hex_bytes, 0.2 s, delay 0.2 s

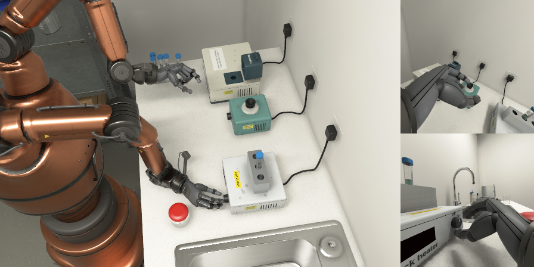R -18 1073 529, 93 36 -9, 11 -49 -87, 35, tips 13 16 105, 20 63 105, 5 63 105, -9 34 56. L -79 839 787, 75 45 -48, -54 -1 -84, 22, tips 12 -15 104, 12 -64 105, 5 -37 62, -8 -34 56. Camera 1118, -6 81 59, 100 7 0

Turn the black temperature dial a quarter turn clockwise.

8127FF8378008008008FF8008008008008008008008008008008008008037FF7F8800800800B90800800800800800800800800800800800800
